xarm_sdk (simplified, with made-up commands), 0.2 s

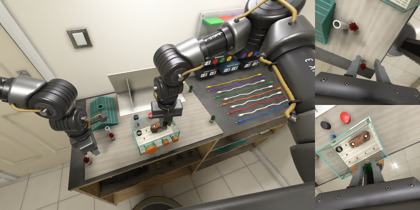R 434 -92 988, 0 -1 -100, -5 -100 1, 23. L 394 210 934, 1 -1 -100, -92 -39 0, 38. Base. Head -9 49. Camera 128 -10 1464, 65 -10 -75, -15 -99 0
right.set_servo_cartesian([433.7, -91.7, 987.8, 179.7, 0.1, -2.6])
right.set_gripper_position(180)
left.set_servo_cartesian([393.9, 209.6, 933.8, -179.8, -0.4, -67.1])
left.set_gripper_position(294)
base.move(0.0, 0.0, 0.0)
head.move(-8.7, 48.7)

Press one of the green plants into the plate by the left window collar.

right.set_servo_cartesian([428.2, -82.0, 977.0, 180.1, 0.0, -1.4])
right.set_gripper_position(5)
left.set_servo_cartesian([377.2, 252.7, 921.0, -180.0, 0.1, -65.3])
